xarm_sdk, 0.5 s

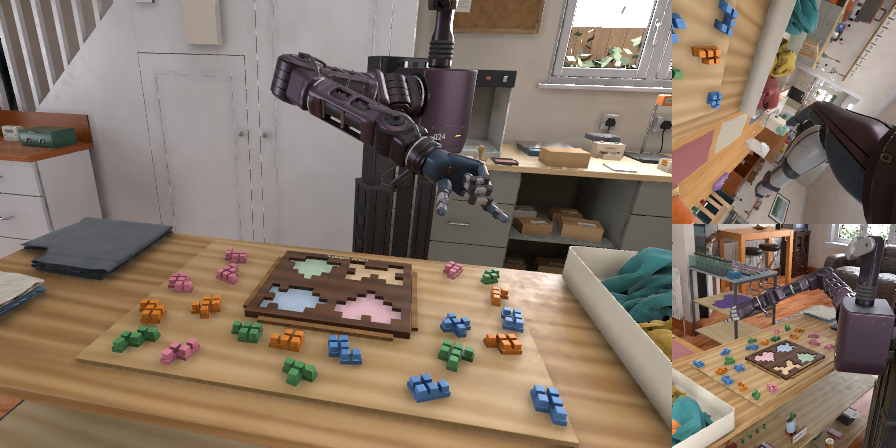R 579 -318 255, 87 -31 -37, 28 95 -13, 60, tips 13 -11 103, 13 88 104, 5 36 63, -8 34 55, -18 32 51. Base. Camera 992 -727 444, -85 39 -36, 41 91 3
arm.set_servo_cartesian([579.2, -317.8, 255.0, -161.3, 66.8, -179.3])
arm.set_gripper_position(633)
arm.move_thumb(12.7, -10.6, 103.2)
arm.move_index(12.8, 87.6, 104.3)
arm.move_middle(5.2, 36.4, 62.7)
arm.move_ring(-8.5, 33.7, 55.4)
arm.move_little(-18.1, 32.3, 50.6)
base.move(0.0, 0.0, 0.0)

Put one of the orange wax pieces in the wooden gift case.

arm.set_servo_cartesian([504.6, -356.8, 141.1, -185.2, 13.6, -246.8])
arm.set_gripper_position(634)
arm.move_thumb(12.5, -10.3, 103.3)
arm.move_index(13.1, 89.0, 104.2)
arm.move_middle(5.3, 36.4, 62.9)
arm.move_ring(-8.5, 33.8, 55.1)
arm.move_little(-18.1, 32.5, 51.1)
